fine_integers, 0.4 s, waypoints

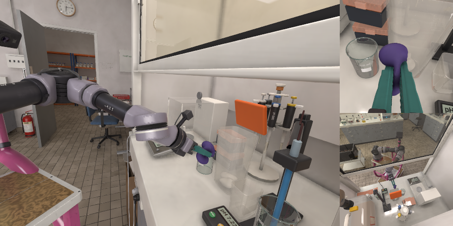R 584 478 143, 53 68 -50, 79 -61 0, 8. Camera 656 -26 404, -39 89 -24, 91 42 6
58436,47771,14295,-21556,-10495,-12348,850

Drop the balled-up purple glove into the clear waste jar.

60441,47087,24209,-19874,-8384,-15470,350
